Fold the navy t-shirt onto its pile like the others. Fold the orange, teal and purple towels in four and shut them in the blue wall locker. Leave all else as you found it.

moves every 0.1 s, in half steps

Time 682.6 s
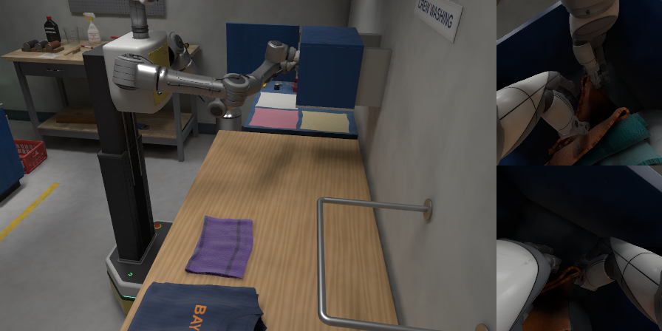C530 R586626669568573503572434478000t517544635i527557637m505547632r489551632e488627599 L584636685583548471452587508048t513481634i525417635m507417635r489417631e464689718

Rt504534483 L533498494
Rt504534483 L528498495
Rt504534483 L522496495
Rt504534483 L516496502500498500500
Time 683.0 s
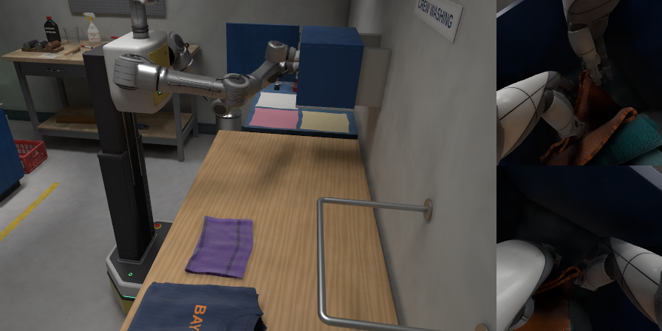C530 R586626669568573504572434478000t517544635i527557637m505547632r489551632e488627599 L590636685583548471452587508048t513481634i525417635m507417635r489417631e468686717

R497500497498500500500t504534483 L509496515500496500500
R497504495t504534483 L506496526500492500500
R495508495498500501500t504534483 L504496534500492500500
R496510493496500501500t504534483 L504494534500492498500
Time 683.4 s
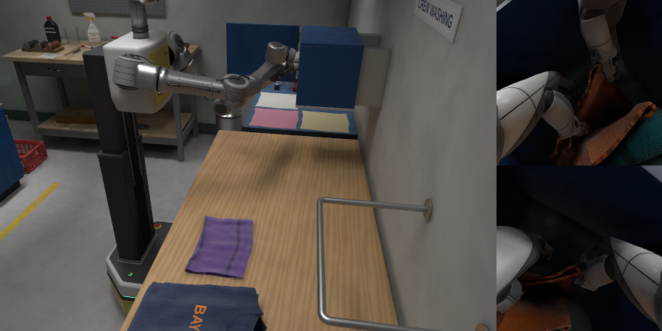C530 R586628669568574502572434479000t517544635i527557637m505547632r489551632e487627599 L592636691584548475451587506048t513481634i525417635m507417635r489417631e469686717

R496512493494500500500t504534483 L500492533500490498500
R498514491494500500500t504534483e500498498 L499490531500490498500
R498516491496500501500t504534483 L496488524500490498500
R496514491t504534483 L495490519500492498500
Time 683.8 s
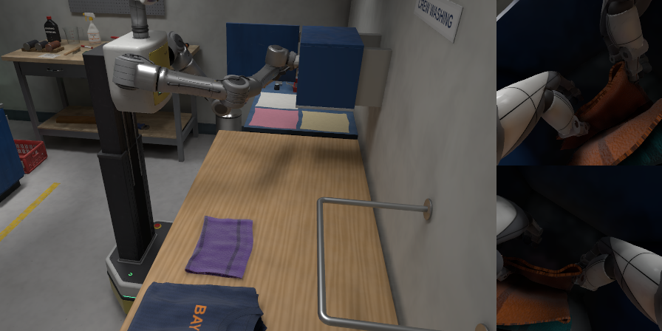C530 R586632667567574499573434482000t517544635i527557637m505547632r489551632e488627597 L593634698586547481452588502048t513481634i525417635m507417635r489417631e469686716

R495510495498500501500t504534483 L497492512500494498500
R497504497t504534483 L497494505
Rt504534483
R497498497t504534483
Rt504534483 L498496500
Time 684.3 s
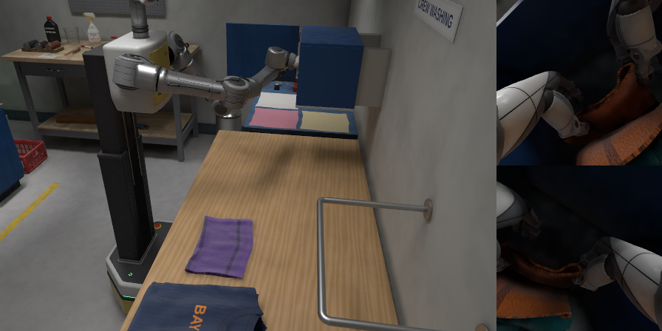C530 R586633667567574498573434483000t517544635i527557637m505547632r489551632e487628597 L593634699587547483453588502048t513481634i525417635m507417635r489417631e469686715

Rt504534483
Rt504534483
Rt504534483
Rt504534483
Rt504534483
Rt504534483 L497498497500500502500t500497500i500503500m500503500r500503500
Rt504534483 L495500497500500506500t501495500i500505500m500504500r500505500
Rt504534483 L494502499501500511500m500504500r500505500
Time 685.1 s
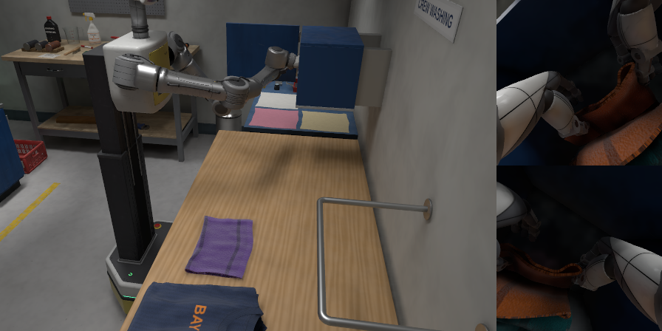C530 R586633667567574498573434483000t517544635i527557637m505547632r489551632e487628597 L593634699586549483451587501043t514479634i525420635m507419635r489419631e469686716

Rt504534483 L494502499503500511500t501496500i500505500m500504500r500505500
Rt504534483 L495502497503502511500t501497500i500505500m500504500r500505500
Rt504534483 L495502497501502511500t501497500i500505500m500504500r500505500
Rt504534483 L496502499501500513500t501497500i500505500m500504500r500505500
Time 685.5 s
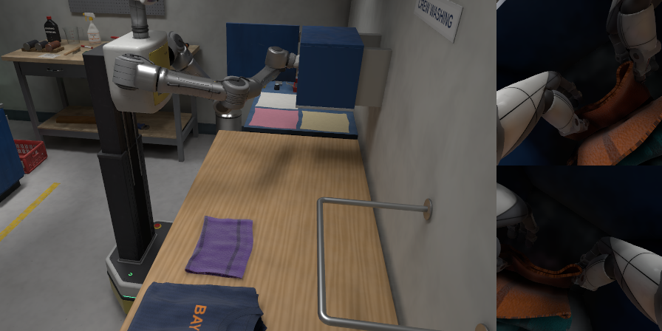C530 R586633667567574498573434483000t517544635i527557637m505547632r489551632e487628597 L592636699581556483444583503033t514474634i525426635m507424635r489426631e470684719

Rt504534483 L494502499501500513500t501497500i500505500m500504500r500505500
Rt504534483 L495502497502502509500t501497500i500505500m500504500r500505500
Rt504534483 L494502499t501496500i500505500m500504500r500505500
Rt504534483 L494500499i500505500m500504500r500505500
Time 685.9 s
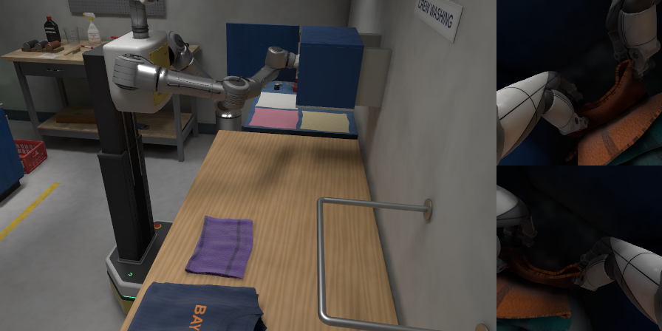C530 R586633667567574498573434483000t517544635i527557637m505547632r489551632e487628597 L591637700577561483439579504024t515471634i525432635m507429635r489432632e471683721

Rt504534483 L492502498t501496500i500505500m500504500r500505500
Rt504534483 L492502498t501496500i500505500m500504500r500506500
Rt504534483 L492502498i500505500m500504500r500506500
Rt504534483 L492502498t501496500i500505500m500504500r500506500
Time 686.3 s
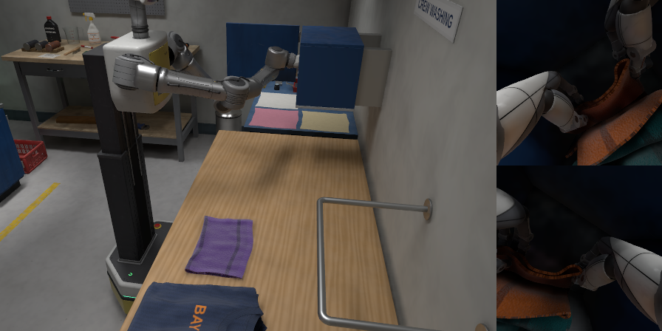C530 R586633667567574498573434483000t517544635i527557637m505547632r489551632e487628597 L590638700577561483439579504014t516466634i525439636m507434635r489439632e470683721

Rt504534483 L494504499t501496500i500505500m500504500r500506500
Rt504534483 L494502499i500506500m500505500r500506500
Rt504534483 L494500499t501496500i500506499m500505500r500506500
Rt504534483 Lt501496500i500507498m500505500
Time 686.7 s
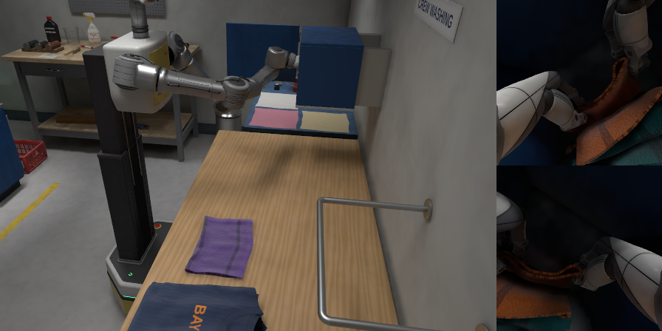C530 R586633667567574498573434483000t517544635i527557637m505547632r489551632e487628597 L590639700577561483439579504006t516464634i525444636m507440635r489447632e469684721

Rt504534483 L497498497t501494500m500505500
Rt504534483 Lt500498500i499504499m500506500
Rt504534483 Li499503499m500506499
Rt504534483 Lt501494499i498502500m500502499
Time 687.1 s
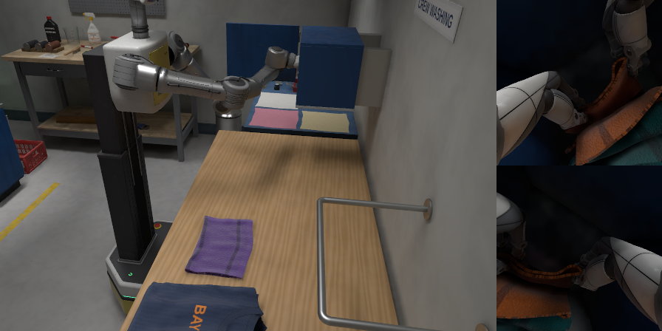C530 R586633667567574498573434483000t517544635i527557637m505547632r489551632e487628597 L590639700577561483439579504004t516465636i526446636m507444636r489449632e469684721

Rt504534483 Lt502481495i497508497m499504497
Rt504534483 Lt504469489i496515494m499507496
Rt504534483 Lt505460482i495520490m499512494
Rt504534483 Lt505461482
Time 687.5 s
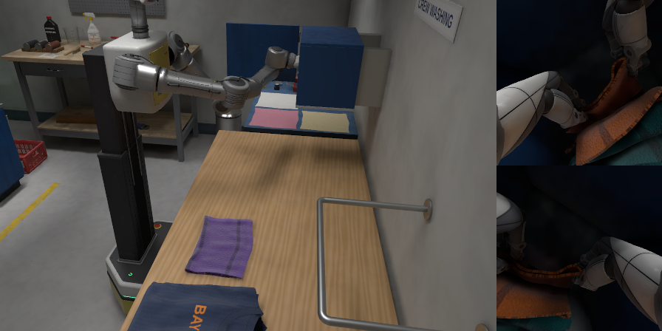C530 R586633667567574498573434483000t517544635i527557637m505547632r489551632e487628597 L590639700577561483439579504002t516463635i526446636m507443636r489449632e469684721

Rt504534483 Lt505461482
Rt504534483 Lt505462482i494521490
Rt504534483 Lt505462482
R494498499t504534483 L494496499t505462482
R490498498t504534483 L490494500t505462482
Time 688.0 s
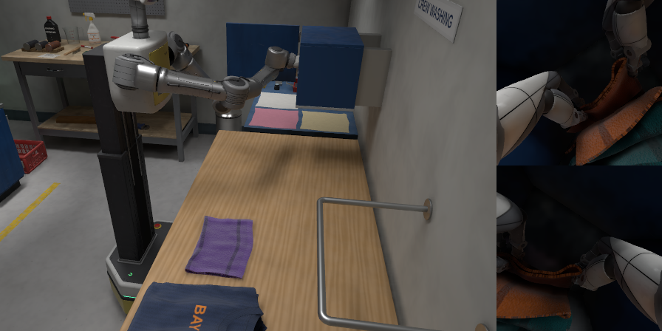C530 R586633667567574498573434483000t517544635i527557637m505547632r489551632e487628597 L589639700577561483439579504001t516462635i525445636m507443636r489449632e469684721

R480498499t504534483 L482490499499500498500t505462482
R467500500500498502500t504534483 L471484501497500495500t505462482
R456500501501498504500t504534483 L460482502496500493500t505462482
R448500501501496504500t504534483 L452480502496502493500t505462482
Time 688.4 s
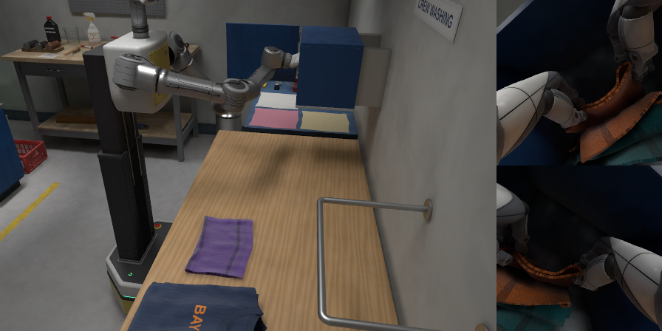C530 R580634668566575499574435483000t517544635i527557637m505547632r489551632e487631595 L584637700579558482441581503001t516462635i526445636m507443636r489449632e466687721

R444500502501496504500t504534483e500510485 L448482503496502493500t505462482
R443500504501498504500t504534483e499508487 L445484505495502495500t505462482
R443496506t504534483 L445488505497502495500t505462482
R443494506500500502500t504534483 L445490505t505462482
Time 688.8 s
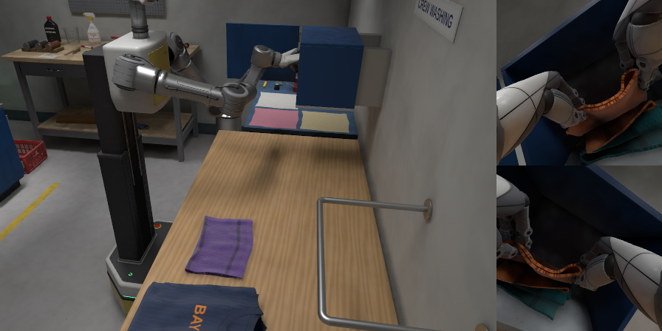C530 R568634669564577501576437484000t517544635i527557637m505547632r489551632e487634591 L573634701581554479445583501001t516462635i526445636m507443636r489449632e459691724

R445492507t504534483 L443492504t505462482
R443492506t504534483 L443492506t505462482
R443492506t504534483e498504501 L443494506t505462482e472514505
R443494506t504534483 L443496506t505462482e470514503
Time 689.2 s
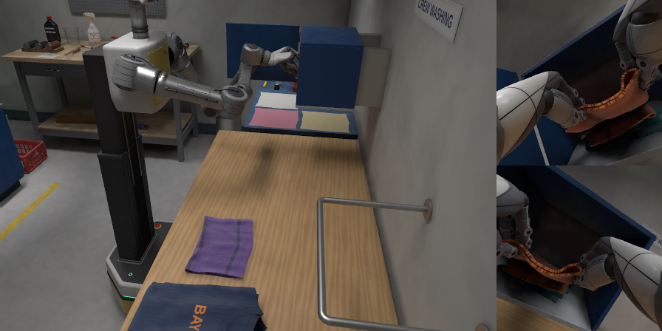C530 R557632671564577501576437485000t517544635i527557637m505547632r489551632e486636591 L561632703582554479445584501001t516462635i526445636m507443636r489449632e453694726

R443498506t504534483 L443498506t505462482e467514508
R442498508t504534483 L443498506t505462482e468512513
R445498507t504534483 L447498505t505462482e468510513
R451498506t504534483 L451498504t505462482
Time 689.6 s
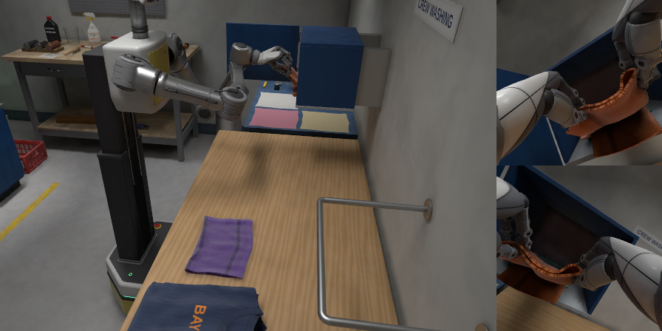C530 R545632672564577501576437485000t517544635i527557637m505547632r489551632e485638592 L550632705582554479445584501001t516462635i526445636m507443636r489449632e445697728

R460498504t504534483 L460498502t505462482
R471498501t504534483 L471498501t505462482
R484500500t504534483 L484498500t505462482
R492500500t504534483 Lt505462482
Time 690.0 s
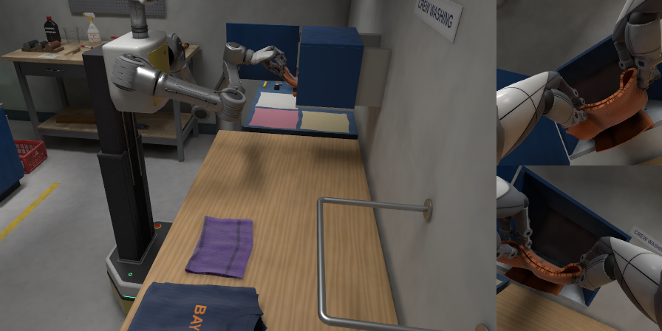C530 R539632673564577501576437485000t517544635i527557637m505547632r489551632e484640594 L544633706582554479445584501001t516462635i526445636m507443636r489449632e441698729

R496498499t504534483 Lt505462482
Rt504534483 Lt505462482
Rt504534483 L496496499t505462482
Rt504534483 Lt505462482 B497500500
Rt504534483 Lt505462482 B486499500
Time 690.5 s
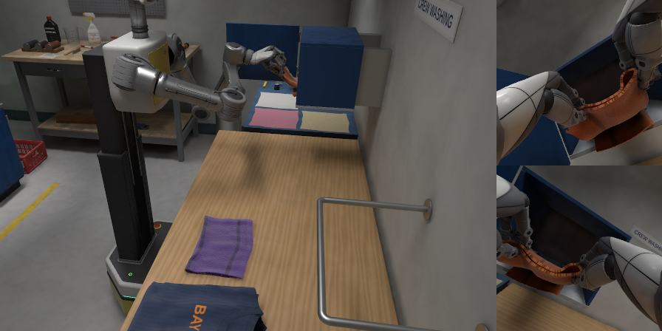C530 R539633673564577501576437485000t517544635i527557637m505547632r489551632e484640594 L544633706581554479445583501001t516462635i526445636m507443636r489449632e441698730

Rt504534483 Lt505462482 B471498499
Rt504534483 Lt505462482 B459498499
Rt504534483 Lt505462482 B456498500
Rt504534483 Lt505462482 B463498500
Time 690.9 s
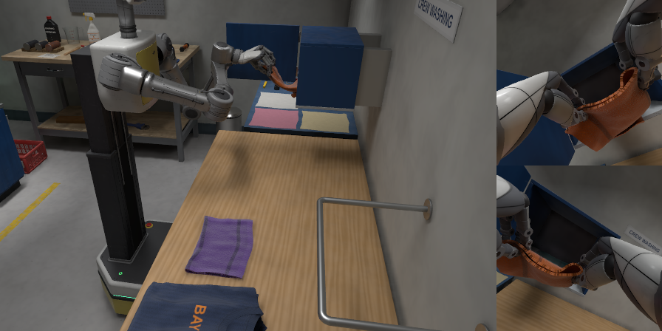C530 R522632675564577501576437485000t517544635i527557637m505547632r489551632e469639595 L527632707582554479445584502001t516462635i526445636m507443636r489449632e425698731

Rt504534483 Lt505462482 B478499500
Rt504534483 L518508494t505462482
Rt504534483 Lt505462482
Rt504534483 Lt505462482
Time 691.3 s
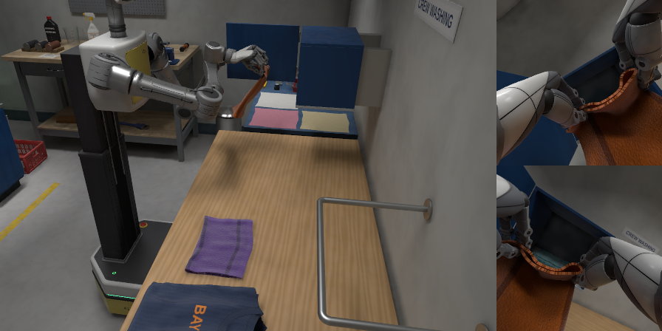C530 R519633675563577501576437484000t517544635i527557637m505547632r489551632e463640596 L523633708581554479445583502001t516462635i526445636m507443636r489449632e420698731

Rt504534483 Lt505462482
Rt504534483 Lt505462482
Rt504534483 Lt505462482
Rt504534483 Lt505462482
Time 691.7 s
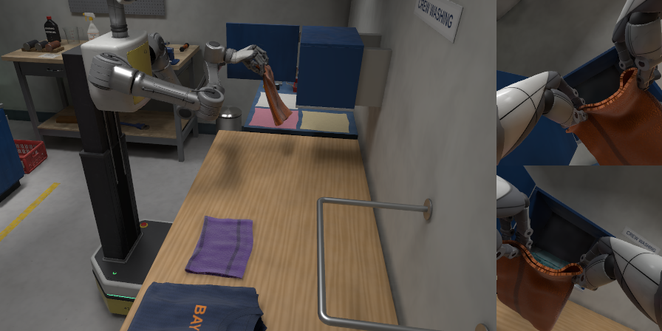C530 R517632676564577501576437485000t517544635i527557637m505547632r489551632e464640596 L522632708582554479445584501001t516462635i526445636m507443636r489449632e420698732

Rt504534483 Lt505462482
Rt504534483 Lt505462482
Rt504534483 Lt505462482
Rt504534483 Lt505462482
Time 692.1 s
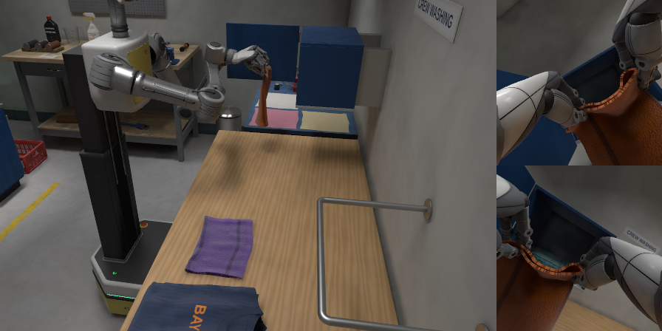C530 R518633675563577501576437484000t517544635i527557637m505547632r489551632e464640596 L523633708581554479445583502001t516462635i526445636m507443636r489449632e420698732

Rt504534483 Lt505462482
Rt504534483 Lt505462482
Rt504534483 Lt505462482
Rt504534483 Lt505462482
